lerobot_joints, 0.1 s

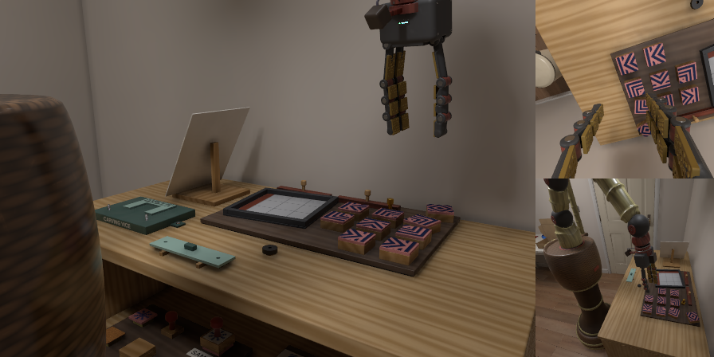R joints 16 25 28 85 3 31 -12, 669 -173 238, 18 -2 -98, 12 99 0, 61. Torso joints 410. Base. Camera 14 -480 319, 70 68 -24, 69 -72 -1
{"j1.pos": 15.9, "j2.pos": 24.9, "j3.pos": 28.4, "j4.pos": 84.6, "j5.pos": 3.2, "j6.pos": 31.5, "j7.pos": -11.6, "grip.pos": 46, "t1.pos": 409.8, "forward.pos": 0.0, "left.pos": 0.0, "turn_left.pos": 0.0}

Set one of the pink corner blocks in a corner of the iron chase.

{"j1.pos": 16.1, "j2.pos": 25.0, "j3.pos": 30.2, "j4.pos": 84.5, "j5.pos": 11.0, "j6.pos": 26.2, "j7.pos": -26.4, "grip.pos": 46, "t1.pos": 409.8, "forward.pos": 0.0, "left.pos": 0.1, "turn_left.pos": 0.0}
